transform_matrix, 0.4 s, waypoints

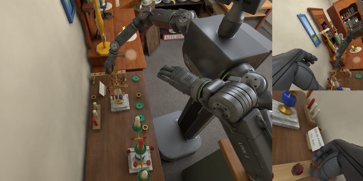R 482 -432 89, 0 1 -100, 82 58 0, 14, tips 13 25 104, 20 51 105, 5 53 105, -8 33 54, -18 33 48. L 317 122 562, -2 -48 -88, -45 79 -42, 81, tips 13 10 103, 18 -89 104, 3 -90 105, -11 -90 102, -24 -88 86. Base. Camera 534 386 951, -17 -55 -81, -95 30 0
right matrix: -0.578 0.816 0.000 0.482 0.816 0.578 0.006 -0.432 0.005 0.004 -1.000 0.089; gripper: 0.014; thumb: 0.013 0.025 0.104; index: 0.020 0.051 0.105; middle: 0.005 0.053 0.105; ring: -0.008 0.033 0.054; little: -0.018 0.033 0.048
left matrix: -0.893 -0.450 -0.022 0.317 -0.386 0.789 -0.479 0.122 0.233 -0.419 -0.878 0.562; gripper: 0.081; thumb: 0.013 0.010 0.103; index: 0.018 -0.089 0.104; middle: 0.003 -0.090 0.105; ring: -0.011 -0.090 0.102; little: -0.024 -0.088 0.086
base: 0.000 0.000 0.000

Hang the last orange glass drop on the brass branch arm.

right matrix: -0.578 0.816 0.000 0.483 0.816 0.578 0.006 -0.432 0.005 0.004 -1.000 0.110; gripper: 0.000; thumb: 0.014 0.033 0.102; index: 0.020 0.047 0.104; middle: 0.005 0.048 0.104; ring: -0.008 0.033 0.051; little: -0.017 0.034 0.046
left matrix: -0.893 -0.450 -0.022 0.317 -0.385 0.788 -0.479 0.122 0.233 -0.419 -0.877 0.562
